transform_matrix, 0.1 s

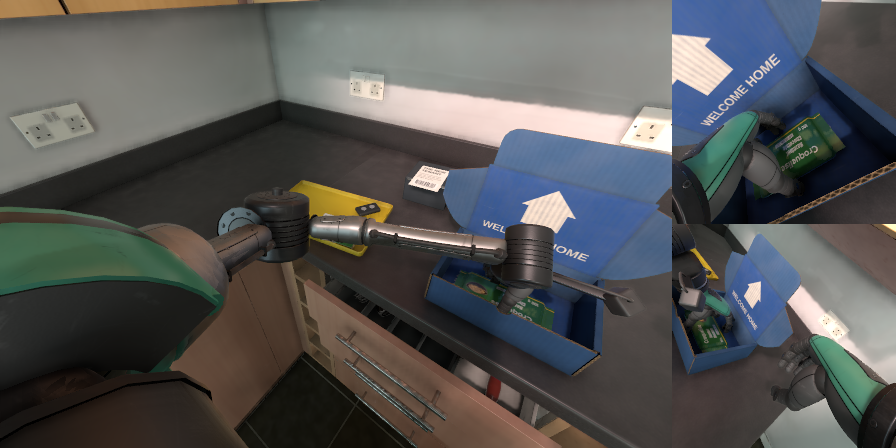R 505 -231 177, 20 16 -97, 78 57 26, 30, tips 15 25 124, 21 69 125, 4 70 126, -13 70 121, -28 72 110. L 509 5 17, 0 0 -100, -100 0 0, 87, tips 15 4 124, 24 -97 125, 6 -99 125, -10 -41 64, -22 -40 58. Base. Head 38 37. Camera 96 54 459, 58 50 -64, 62 -78 -4
right matrix: -0.589 0.782 0.202 0.505 0.808 0.568 0.156 -0.231 0.007 0.255 -0.967 0.177; gripper: 0.030; thumb: 0.015 0.025 0.124; index: 0.021 0.069 0.125; middle: 0.004 0.070 0.126; ring: -0.013 0.070 0.121; little: -0.028 0.072 0.110
left matrix: -0.001 -1.000 0.000 0.509 -1.000 0.001 0.004 0.005 -0.004 0.000 -1.000 0.017; gripper: 0.087; thumb: 0.015 0.004 0.124; index: 0.024 -0.097 0.125; middle: 0.006 -0.099 0.125; ring: -0.010 -0.041 0.064; little: -0.022 -0.040 0.058
base: 0.000 0.000 0.000
head: 0.672 0.650

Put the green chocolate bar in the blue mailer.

right matrix: -0.589 0.782 0.201 0.506 0.808 0.568 0.156 -0.231 0.007 0.255 -0.967 0.177
left matrix: -0.001 -1.000 -0.008 0.510 -1.000 0.000 0.004 0.006 -0.004 0.008 -1.000 0.018; gripper: 0.089; index: 0.024 -0.098 0.125; middle: 0.006 -0.102 0.125; ring: -0.010 -0.040 0.065; little: -0.021 -0.039 0.059
